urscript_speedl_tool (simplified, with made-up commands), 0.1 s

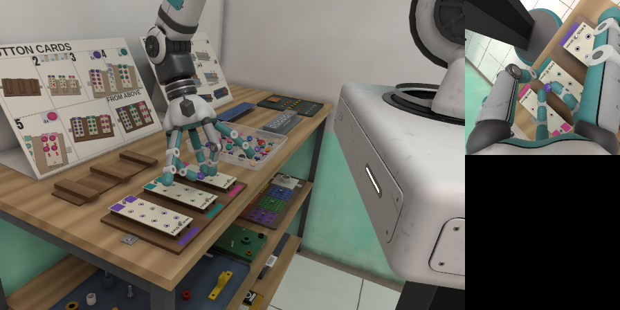R -31 310 604, 34 88 -34, -62 48 61, 30, tips 0 -21 145, 108 -35 134, 15 19 146, -15 19 146, -103 -33 136. Base. Camera 393, 3 41 91, 100 -8 0

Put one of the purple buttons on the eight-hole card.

speedl(in_tool([0.198, -0.053, 0.030, 0.14, -0.36, -0.53]), a=5)
rq_move(210)
set_thumb([0.000, 0.000, 0.000])
set_index([0.000, 0.000, 0.000])
set_middle([0.000, 0.000, 0.000])
set_ring([0.000, 0.000, 0.000])
set_little([0.000, 0.000, 0.000])
set_base([0.000, 0.000, 0.00])
